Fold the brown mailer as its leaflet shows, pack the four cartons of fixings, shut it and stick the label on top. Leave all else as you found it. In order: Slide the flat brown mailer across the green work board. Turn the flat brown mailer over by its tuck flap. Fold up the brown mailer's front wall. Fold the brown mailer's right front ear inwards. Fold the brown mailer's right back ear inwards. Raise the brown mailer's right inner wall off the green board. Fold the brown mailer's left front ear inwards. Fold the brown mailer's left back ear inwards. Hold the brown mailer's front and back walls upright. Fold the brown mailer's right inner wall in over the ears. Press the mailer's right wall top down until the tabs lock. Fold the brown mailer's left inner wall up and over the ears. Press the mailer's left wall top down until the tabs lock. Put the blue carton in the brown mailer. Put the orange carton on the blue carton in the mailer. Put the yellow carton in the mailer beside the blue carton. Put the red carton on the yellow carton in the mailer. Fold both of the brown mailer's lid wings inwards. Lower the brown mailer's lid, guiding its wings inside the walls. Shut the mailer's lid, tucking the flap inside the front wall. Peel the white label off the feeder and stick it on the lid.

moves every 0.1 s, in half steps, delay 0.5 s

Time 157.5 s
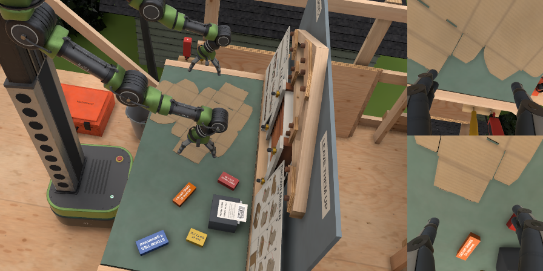C553 R518838481500600500600500497126t500425646i512574647m488574647e454752489 L525835604500600500400500503126t500575645i512426647m488426647e462746605

R494496500 L493496501
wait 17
R496498501499500499500t500501500i500499500m500499500 L494496500500500497500t500499500i500501500m500501500
R501500504495506494500t500503501i500498501m500498501 L494496500500500494500t500491500i500509500m500509500
R505502509489510491500t500510504i500492503m500492503 L493496498500500494500t500488500i500512500m500512500
R509502510485514489500t500504501i500497501m500497501 L492496500t500489500i500511500m500511500
R508502509488514489500t500510503i500492502m500492502 Lt500489500i500511500m500511500
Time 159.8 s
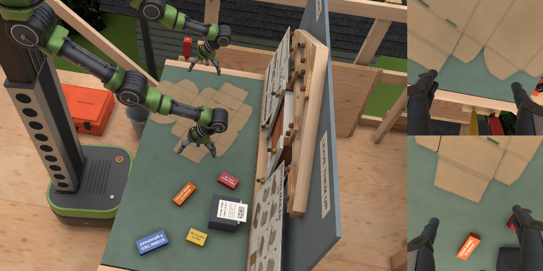C553 R518838481500600500600500497126t500425646i512574647m488574647e454752489 L525835604500600500400500503126t500575645i512426647m488426647e462745605

R505500506491510492500t500516503i500488503m500488503 Lt500489500i500511500m500511500
R500500503t500495498i500503498m500503498 Lt500489500i500511500m500511500
Rt500496499i500503499m500503499 Lt500489500i500511500m500511500
Rt500487496i500509497m500509497 Lt500489498i500511497m500511497
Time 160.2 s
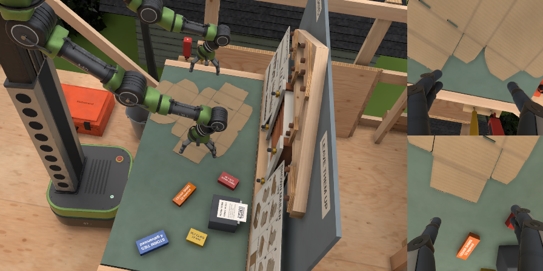C553 R520838482504600493600495491120t500432648i512569649m488569649e453754490 L525835604502600500400502503108t500563646i512438647m488438647e459750605

Rt500494497i500505498m500505498 Lt500489494i500511493m500511493
Lt500488489i500512488m500512488
Lt500487485i500513486m500513486
R493496501 Lt500488489i500512490m500512490
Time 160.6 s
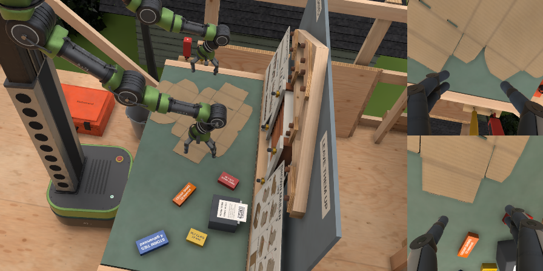C553 R521839483506599490599492488117t500433648i512567648m488567648e452755491 L525835604502600500400502503083t500550646i512451647m488451647e459750605

R492494500 Lt500493496i500502499m500502499
Lt500495498i500503498m500503498
Lt500499499i500503499m500503499
Lt500497498i500502497m500502497
